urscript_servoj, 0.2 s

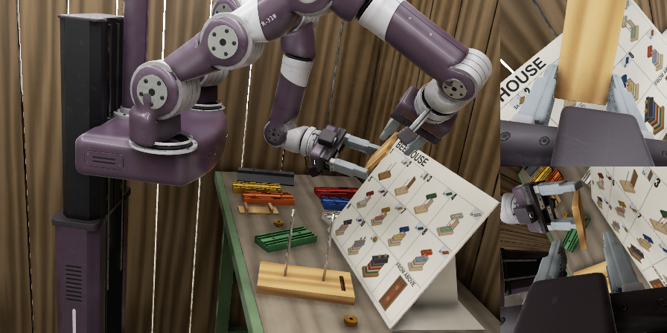R joints 13 51 -11 80 -139 -87 84, 515 -138 327, -19 72 -67, 90 -15 -42, 44. L joints -30 35 35 118 3 -93 -37, 484 -34 246, 89 -44 -9, -40 -69 -61, 57. Torso joints 814. Base. Camera 296 -1109 555, -6 95 -31, 99 9 9
servoj([0.2194, 0.8872, -0.1905, 1.4039, -2.4227, -1.5247, 1.4618]) # right
rq_move(136) # right
servoj([-0.5193, 0.6067, 0.6080, 2.0542, 0.0607, -1.6165, -0.6504]) # left
rq_move(100) # left
set_torso([0.814])
set_base([0.000, 0.000, 0.0000])

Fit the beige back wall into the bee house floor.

servoj([0.2209, 0.8856, -0.1901, 1.4059, -2.4224, -1.5242, 1.4596]) # right
servoj([-0.5224, 0.6063, 0.6082, 2.0544, 0.0647, -1.6175, -0.6503]) # left
rq_move(126) # left
set_base([0.002, 0.002, 0.0001])
